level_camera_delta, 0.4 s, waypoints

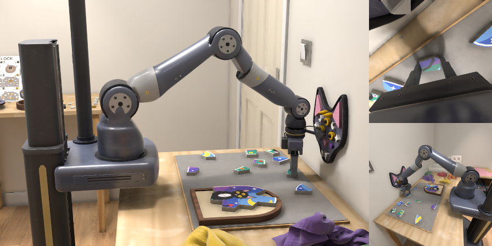R 370 578 1508, 0 100 0, -19 0 -98, 49. Base. Camera 611, 0 26 97, 100 1 0

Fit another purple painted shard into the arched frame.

R463455464500500500496 B500500500
